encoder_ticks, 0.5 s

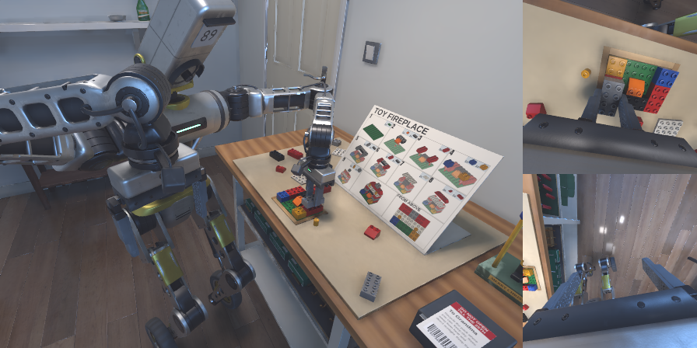R joints 136 49 -112 101 121 -98 48, 403 -233 283, 0 0 -100, 0 -100 0, 110. L joints 91 63 -96 122 -92 86 -51, 368 243 69, 0 0 -100, -94 34 0, 31. Torso joints 343. Base. Camera 741 -378 588, -59 62 -52, 72 69 1
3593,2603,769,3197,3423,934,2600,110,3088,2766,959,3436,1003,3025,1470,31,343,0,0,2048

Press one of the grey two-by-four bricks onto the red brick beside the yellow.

3593,2603,769,3197,3423,934,2599,110,3074,2763,952,3432,987,3011,1477,18,343,0,0,2048
